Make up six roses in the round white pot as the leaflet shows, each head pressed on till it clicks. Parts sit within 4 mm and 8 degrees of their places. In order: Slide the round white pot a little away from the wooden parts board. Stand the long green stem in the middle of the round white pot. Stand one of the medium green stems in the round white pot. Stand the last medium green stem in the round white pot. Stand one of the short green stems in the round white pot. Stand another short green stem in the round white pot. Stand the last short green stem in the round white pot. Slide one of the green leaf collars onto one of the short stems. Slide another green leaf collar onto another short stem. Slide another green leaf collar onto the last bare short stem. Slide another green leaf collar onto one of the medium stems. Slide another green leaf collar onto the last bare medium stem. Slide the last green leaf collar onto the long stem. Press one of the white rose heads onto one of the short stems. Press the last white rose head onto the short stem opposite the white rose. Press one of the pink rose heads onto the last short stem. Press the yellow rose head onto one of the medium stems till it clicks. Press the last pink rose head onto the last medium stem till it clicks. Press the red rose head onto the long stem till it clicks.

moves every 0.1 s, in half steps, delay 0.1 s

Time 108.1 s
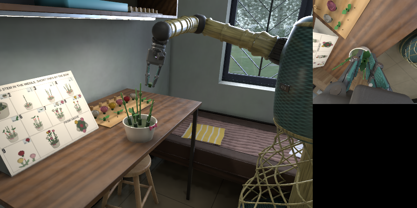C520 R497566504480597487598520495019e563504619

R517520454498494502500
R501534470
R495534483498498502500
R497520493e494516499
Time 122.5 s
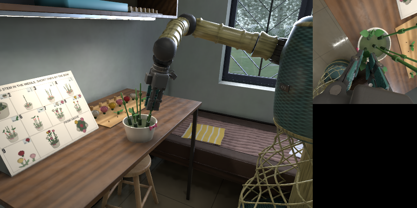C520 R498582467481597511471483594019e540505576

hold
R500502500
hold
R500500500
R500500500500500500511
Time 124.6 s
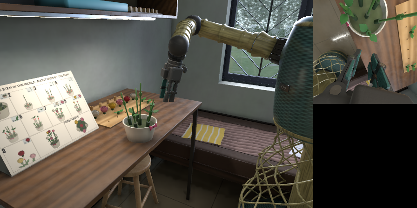C520 R514583501483598507456486589031e556507611

R479532596501484494500e547532574
R475530595499482494500e550530570
R471530595499480494500e551528566
R469528594499480492500e546526556
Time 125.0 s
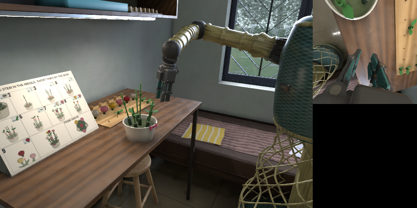C520 R508590522487599504444489582031e567514627

R467528594501480492500e545526551
R463524594501478494500e542524545
R463524594499478494500
R463524596499478494500
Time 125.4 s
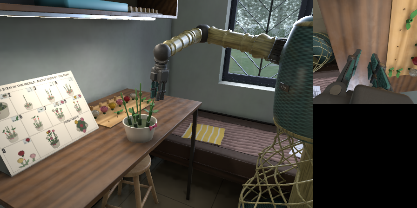C520 R502595541491600502432492573031e574518635

R463522594499478494500e532520529
R463520594499480494500
R465520596501482494500
R467520596501484496500
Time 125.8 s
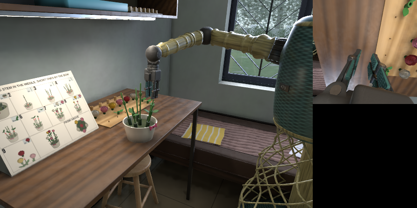C520 R493601564497600500420498560031e583522643

R473518587501486496500e522514517
R478514580501488496500e518518515
R485512560500490498500
R492508539500494500500
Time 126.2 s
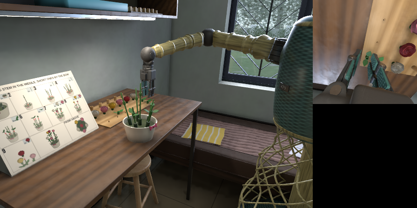C520 R487604582500600499415500552031e587525646

R499502518
R499498504
hold
hold
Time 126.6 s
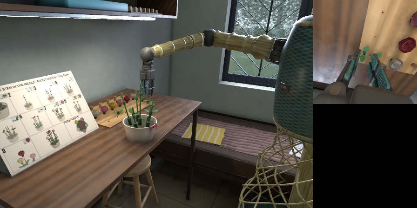C520 R487605584500600500414500552031e588525647

R503510496500506500500
R505520497500510500500
R502530498500510500500
R502536498500508500500
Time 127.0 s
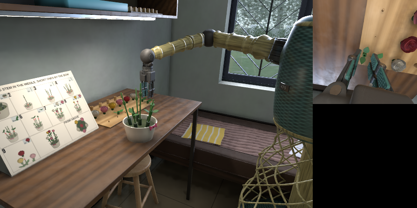C520 R487608584500600500417500556031e588525647

R502536498
R500528500
R500514500
hold
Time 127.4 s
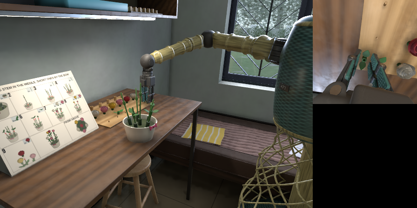C520 R487615584500600500418500558031e587527646

hold
hold
R500498498502500500469
hold
R500498498500500500500
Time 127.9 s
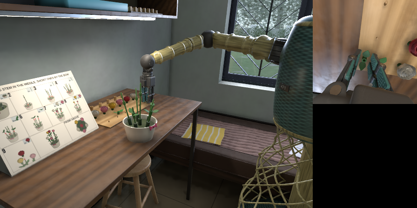C520 R488615584500600500418500558024e587527646

hold
R500490500
R500470498e504500503
R500448488
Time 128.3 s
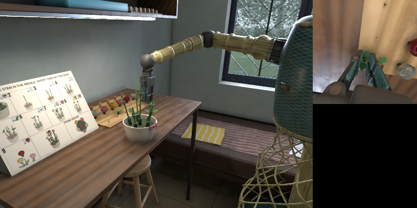C520 R487613584500600500418500558019e587527646

R498436473500500498500
R494434448501500494500
R494440422501500492500
R492448404501500494500e450478458
